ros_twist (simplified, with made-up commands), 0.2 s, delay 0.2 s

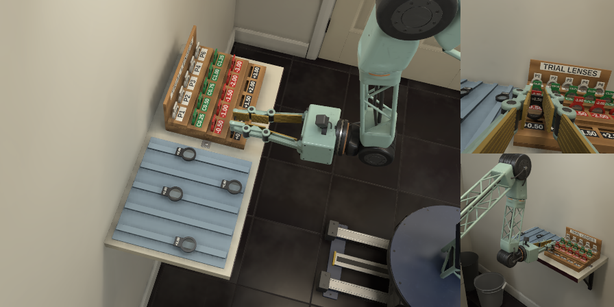R 862 56 73, 99 -1 -14, -1 -100 0, 22. Base. Camera 784 750 1146, 7 -48 -87, -97 -24 6

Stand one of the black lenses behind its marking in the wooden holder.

twist: {linear: {x: 0.001, y: 0.000, z: -0.047}, angular: {x: 0.00, y: 0.00, z: 0.00}}
gripper: {position: 0.013}
cmd_vel: {linear: {x: 0.000, y: 0.000}, angular: {z: 0.00}}
